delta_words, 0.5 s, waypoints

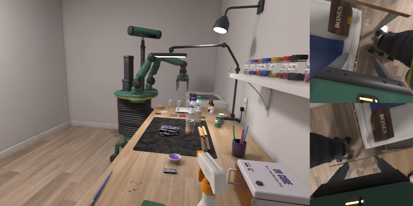R 286 241 1891, 3 98 17, 98 0 -18, 92. L 334 242 2145, -2 100 -9, -98 0 18, 92. Base. Camera 407, 0 20 98, 100 -2 0

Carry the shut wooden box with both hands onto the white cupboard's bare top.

done
